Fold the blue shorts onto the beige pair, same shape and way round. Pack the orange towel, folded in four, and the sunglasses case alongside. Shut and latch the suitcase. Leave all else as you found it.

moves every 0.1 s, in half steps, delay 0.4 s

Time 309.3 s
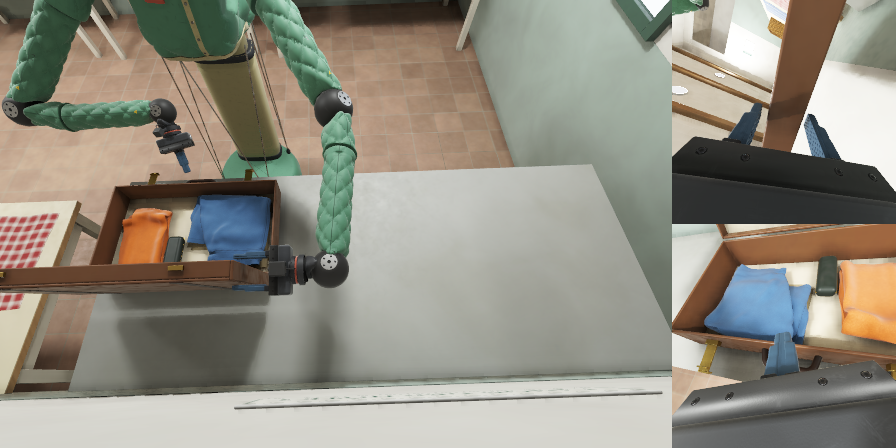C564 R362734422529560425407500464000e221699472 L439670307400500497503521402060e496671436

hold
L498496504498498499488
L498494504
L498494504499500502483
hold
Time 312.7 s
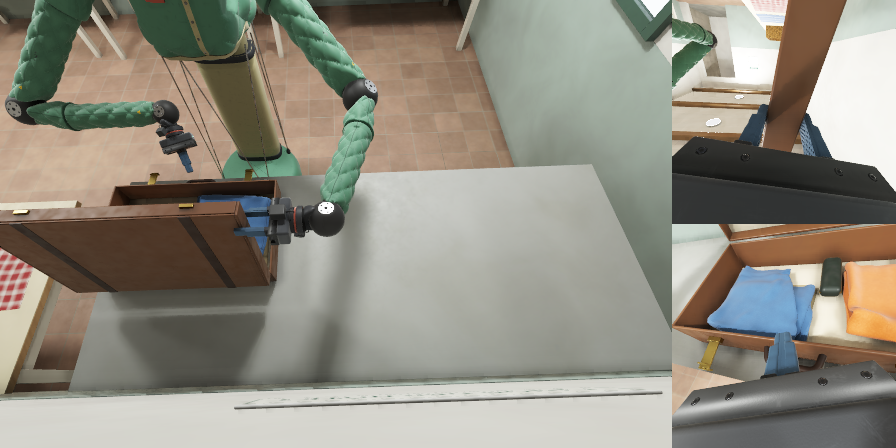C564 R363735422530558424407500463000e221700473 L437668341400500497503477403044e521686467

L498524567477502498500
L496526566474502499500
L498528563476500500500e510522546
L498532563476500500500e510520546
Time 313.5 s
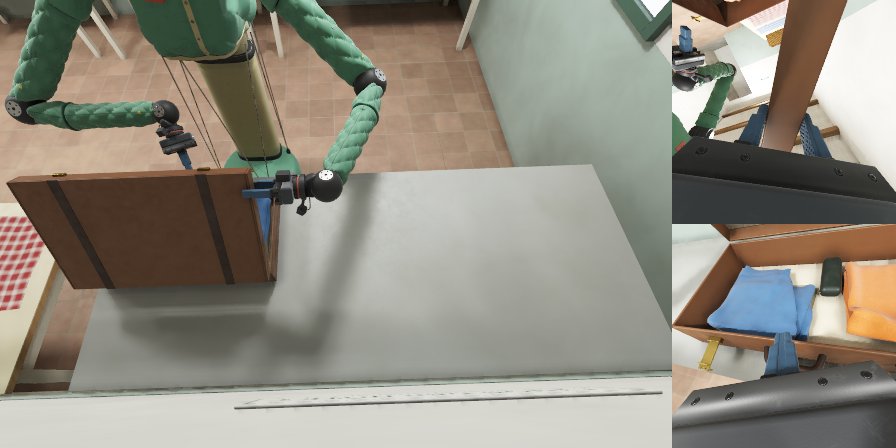C564 R363735422530558424407500463000e221700473 L437678369400500497503443418044e530696493

L497544554476500500500
L497546549476500500500
L496550547476502500500
L497552545476502500500e489524534
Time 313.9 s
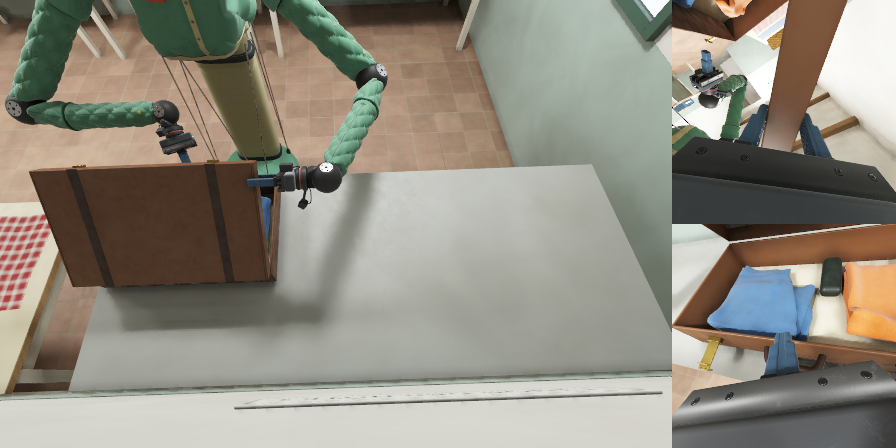C564 R363735422530558424407500463000e221700473 L436688382400500497502428430044e531701505

L496552542477500498500
L496550538477500498500
L496548533478500499500
L496546529480500500500
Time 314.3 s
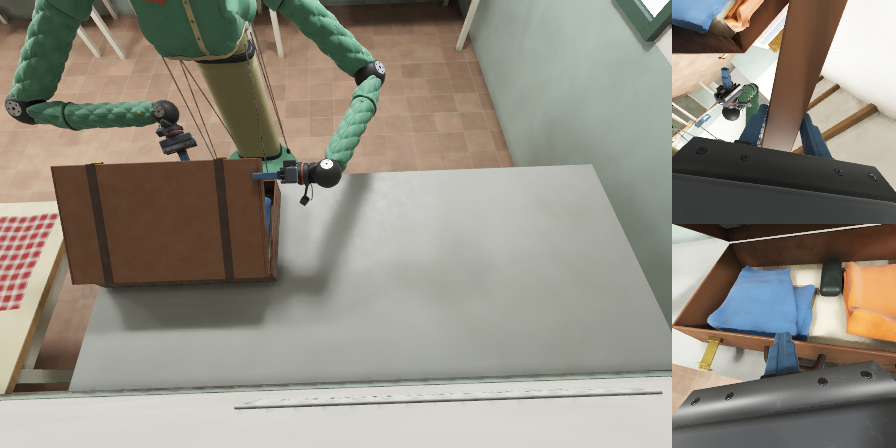C564 R363735422530558424407500463000e221700473 L436699392400500497502416445044e530707515

L497540525483500499500
L497536521485500500500
L496532518487502500500
L497528516489502499500
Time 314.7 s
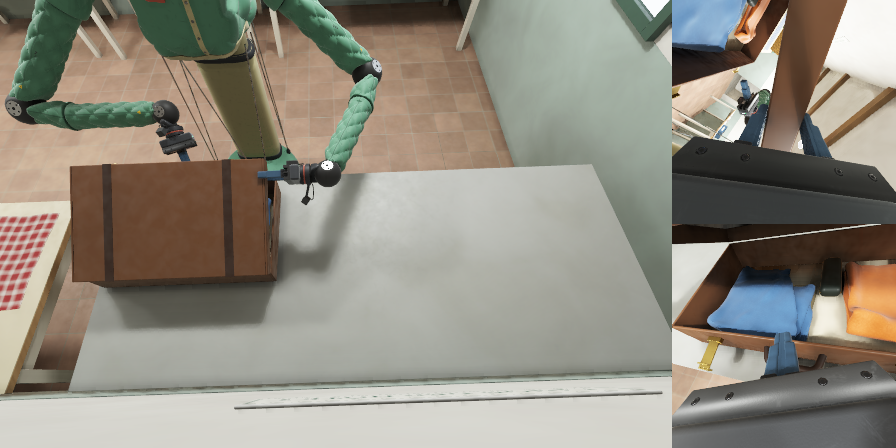C564 R363735422530558424407500463000e221700473 L436711400400500497501408461044e527712524

L497520512492500499500
L496512509494500499500
L498504505497500501500
hold
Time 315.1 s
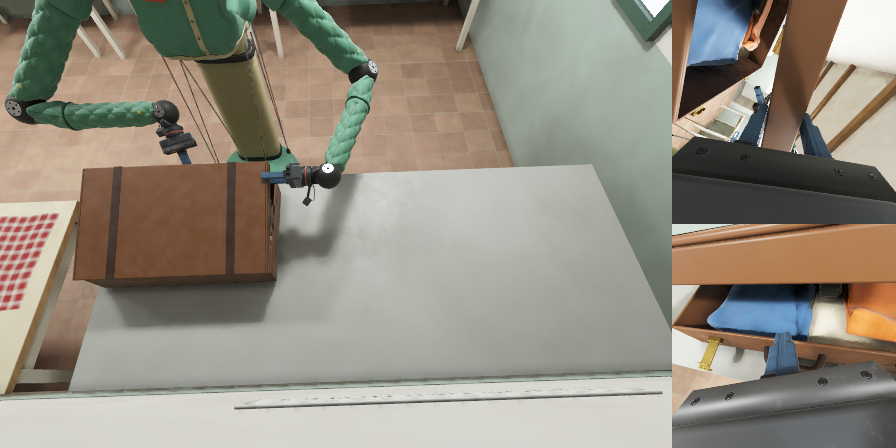C564 R363735422530558424407500463000e221700473 L436719404400500498501404473044e524716528

hold
hold
R487498505496502498500 L497496503500500500500
R474500508494504499500 L497500503498500499500
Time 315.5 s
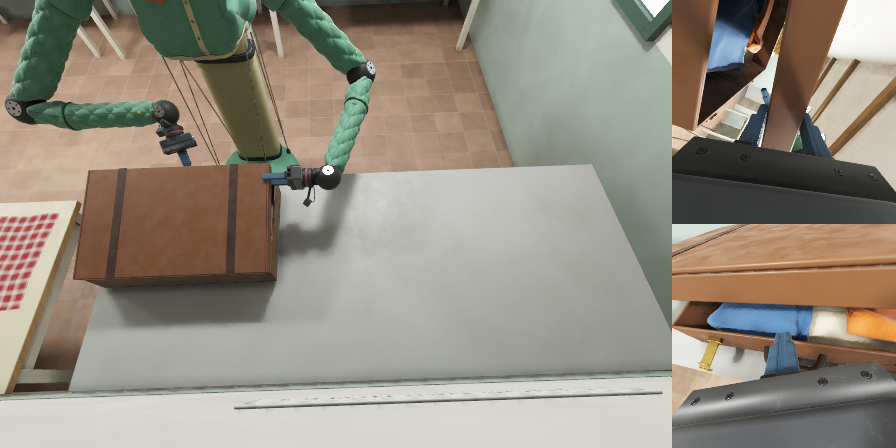C564 R363735422530558424407500463000e221700473 L436723405400500497501403476044e523717529

R460504510490508498500 L496504505496500500500
R449506512486510496500e468496541 L495508506496500500500
R437506513483512494500e461490546 L495510506496500500500
R431508512481514494500e461488552 L495512506496500500500
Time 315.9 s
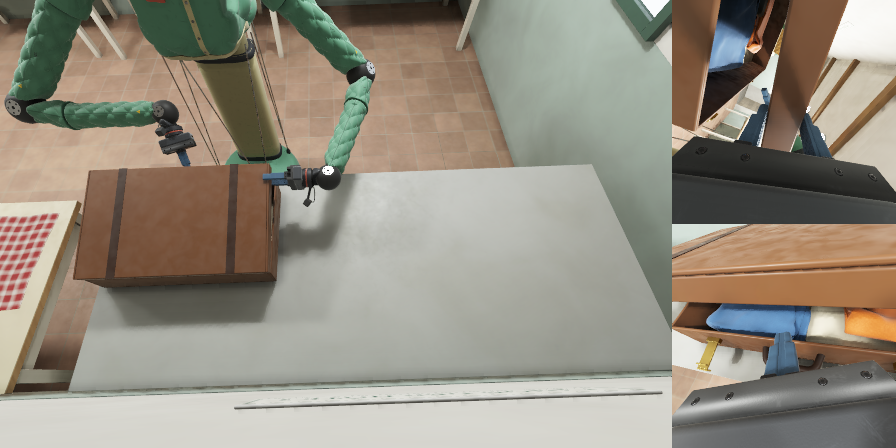C564 R360735423529556422406500465000e219700476 L436723405400500497500403477044e523717529

R429510507481516494500e463488553 L495512506494500499500
R429510501480516495500e469488545 L495514506494500499500
R426512499479516497500e468486542 L497516507494500499500
R424512498481514498500e470484541 L497516507493500501500
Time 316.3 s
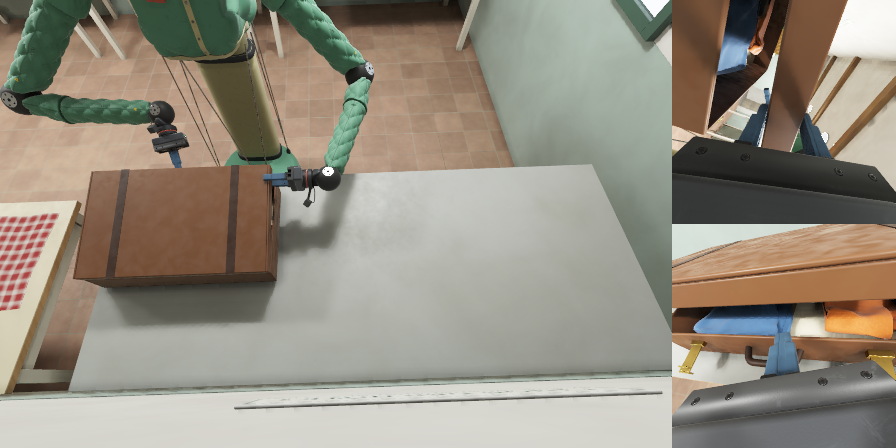C564 R347737425524545414404500473000e210698487 L436726406400500497501402481044e521719530

R425510496482514496500e472482538 L497514507495500502500
R429510496480514495500e479486532 L495514506496500500500
R440508492483514499500e486490520 L496512505494500499500
R452504485487512499500 L498512505494500499500
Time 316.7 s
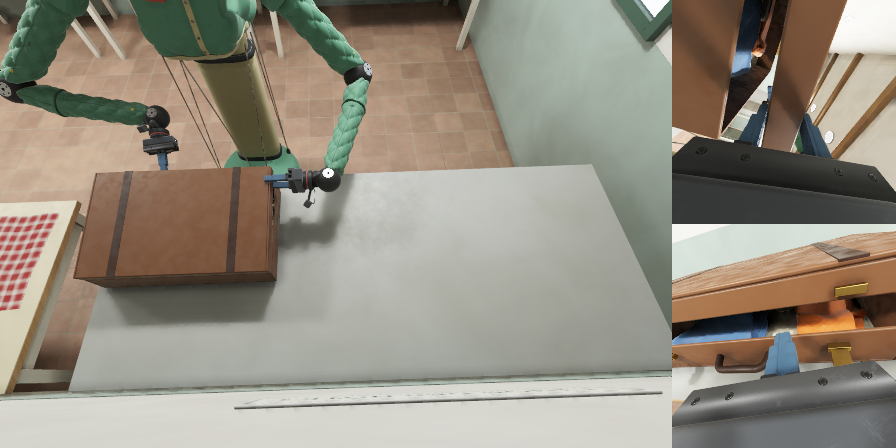C564 R332740425514532406401499485000e203695498 L436730407400500497500401486044e519720531

R467502481492508499500 L498510505496500500500
R480500482494506499500 L496506505
R490498489 L497502503
hold
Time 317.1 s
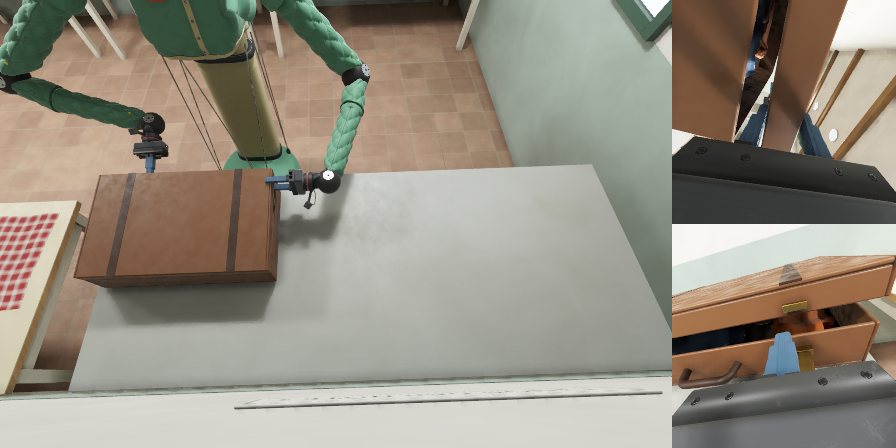C564 R318742423505520402400500494000e199692503 L436734408400500497500400491044e518722532

hold
hold
R498498499 L497494503498500499500
R497498497
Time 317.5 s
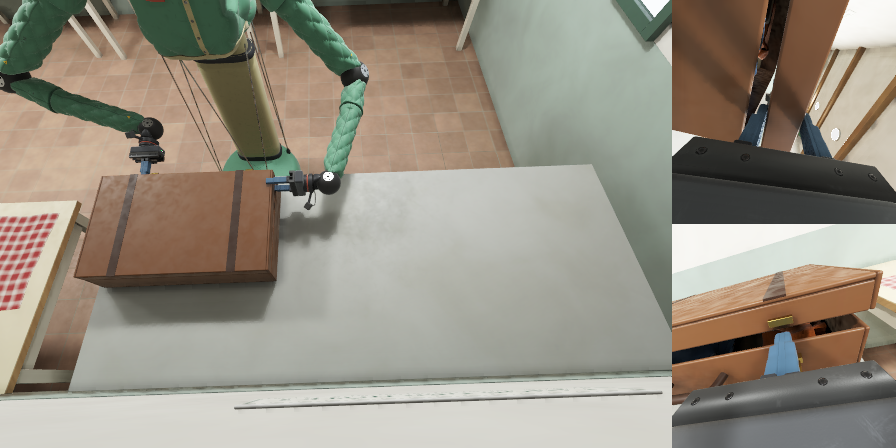C564 R316742420503517402400500497000e199692503 L436735408400500497500400492044e517722532

R500498496 L498496504
R500496496 L498498504
L498498504499500502500
R499498502 L498500504
L498502504
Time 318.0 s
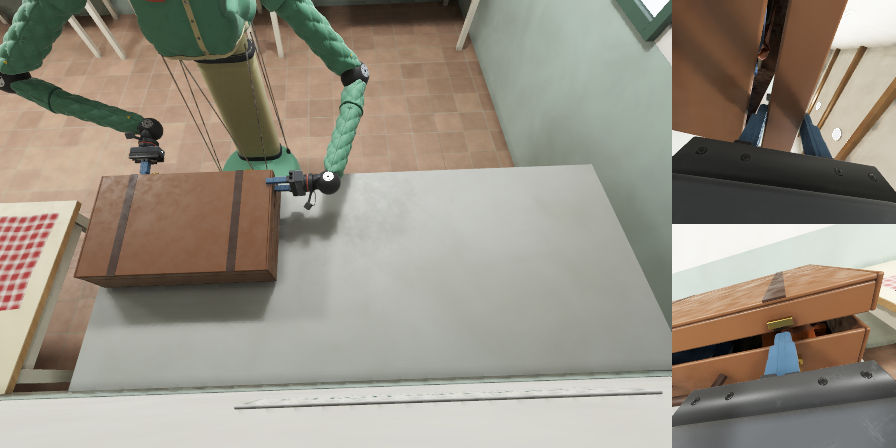C564 R316742419503517402400500497000e199692503 L436735408400501497500400493044e517722532

L498500504498500499500
L497498503
L498498504500500500505
hold
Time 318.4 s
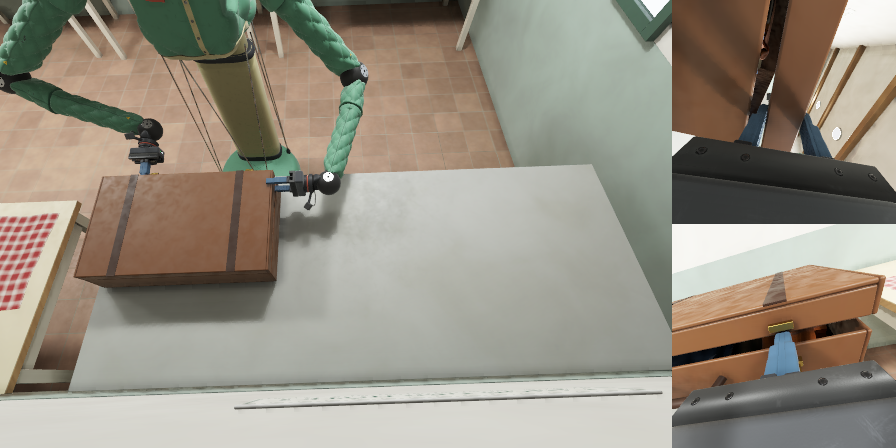C564 R316742418503517402400500497000e199692503 L436736408400500497500400493044e517723533

hold
L499498502
hold
hold
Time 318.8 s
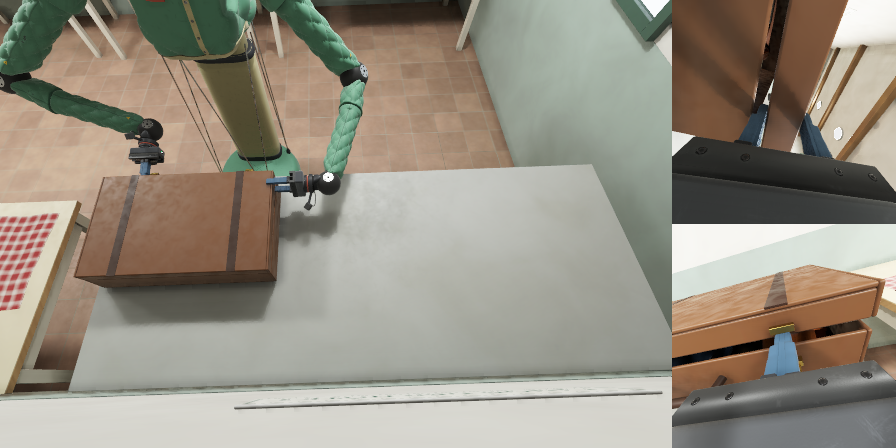C564 R316742418503517402400500497000e199692503 L435737408400500497500400494049e516723533

hold
hold
hold
L499498502
L497498501
L497498503
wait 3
R499494502 L508498501497500501500
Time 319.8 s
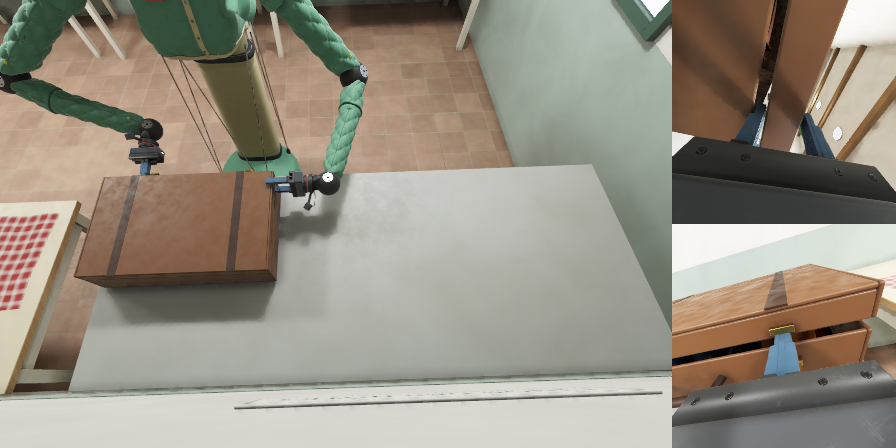C564 R316742418503517402400500497000e199692503 L435737408400500497500400494049e516723533

L517498501
L525498503e511492496
L530496503
L531496503
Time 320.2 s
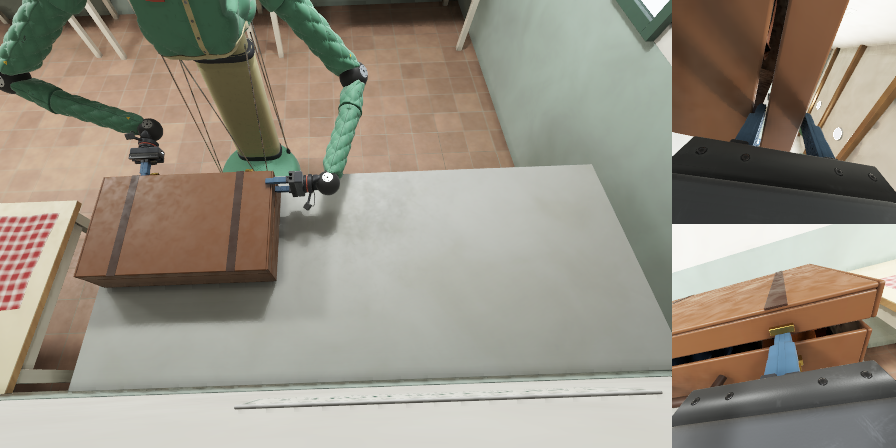C564 R316742418503518402400500497000e199692503 L436737408400500497500400495049e516723533

L531498503
R499496502 L527498503
R499500502 L521498503
R499502502 L514498502
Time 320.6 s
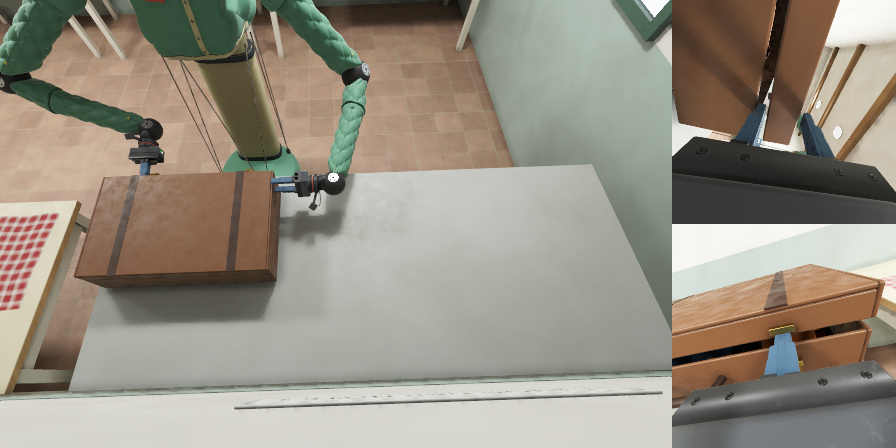C564 R316742418503518402400500497000e199692503 L442737408400500497500400495049e519721533

R499504502 L507498503
R499506502
R499508502 L499496502
R499508502
